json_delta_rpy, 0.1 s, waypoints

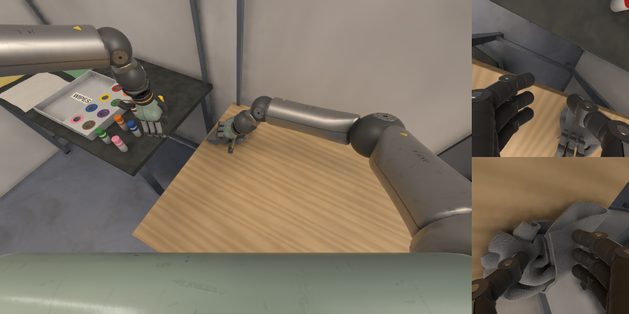R 662 29 853, 48 26 -84, 4 95 32, 48, tips 0 -34 145, 23 32 147, 0 32 147, -23 32 146. L 594 268 976, 12 -2 -99, 99 -11 12, 37, tips 0 28 145, 23 -26 147, 0 -27 147, -23 -26 147. Base. Head 0 57. Camera 126 1 1508, 54 0 -84, 0 -100 0

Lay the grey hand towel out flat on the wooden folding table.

{"right": {"position": {"x": 0.1, "y": 2.9, "z": -3.4}, "rotation": {"roll": -5.1, "pitch": 0.9, "yaw": -3.0}, "grip": 0.39, "thumb": {"thumb_x": 0.0, "thumb_y": -0.4, "thumb_z": 0.1}, "index": {"index_x": 0.0, "index_y": -0.1, "index_z": -0.5}, "middle": {"middle_x": 0.0, "middle_y": 0.3, "middle_z": 0.0}, "ring": {"ring_x": 0.0, "ring_y": 0.3, "ring_z": 0.0}}, "left": {"position": {"x": -0.2, "y": 0.2, "z": 0.1}, "grip": 0.28, "thumb": {"thumb_x": 0.0, "thumb_y": -0.3, "thumb_z": -0.2}, "index": {"index_x": 0.0, "index_y": -0.1, "index_z": -0.1}, "middle": {"middle_x": 0.0, "middle_y": -0.1, "middle_z": -0.1}, "ring": {"ring_x": 0.0, "ring_y": -0.1, "ring_z": -0.1}}, "base": {"forward": -0.1, "left": -0.1, "turn_left": 0.0}, "head": {"pan": -0.4, "tilt": 0.0}}
